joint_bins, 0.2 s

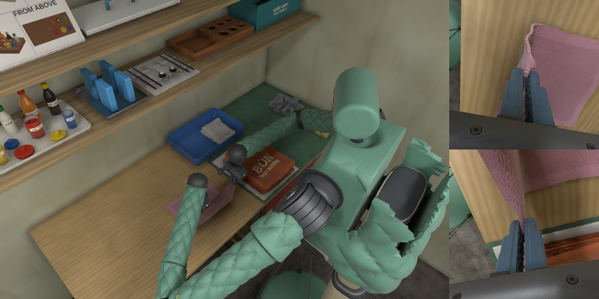R joints 50 31 -77 126 52 -102 1, 524 5 187, 7 -1 -100, 99 -8 7, 4. L joints 30 54 -50 131 54 -97 -33, 542 240 187, 7 -1 -100, 99 -8 7, 5. Torso joints 871. Base. Camera -99 831 1440, 45 -55 -71, -77 -64 0

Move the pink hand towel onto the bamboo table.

128 128 128 128 128 128 128 2 128 128 128 128 128 128 128 9 128 128 128 128
